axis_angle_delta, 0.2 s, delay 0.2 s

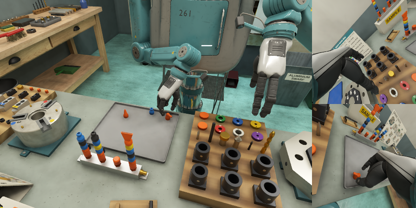R 307 -57 50, 0 1 -100, 79 -61 0, 19, tips 15 23 124, 15 71 126, 6 43 74. L 417 193 248, 0 0 -100, -100 0 0, 96, tips 15 12 123, 21 -106 124, 4 -106 125. Base. Camera 844 64 533, -74 -23 -63, -28 96 -2

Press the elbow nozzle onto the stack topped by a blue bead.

right position: -0.1 -0.1 -2.0; gripper: 1.0; thumb: 0.0 0.6 0.0; index: 0.0 -0.9 0.0; middle: 0.0 0.0 0.0
left position: 0.0 0.0 0.0
base: 0.0 0.0 0.0
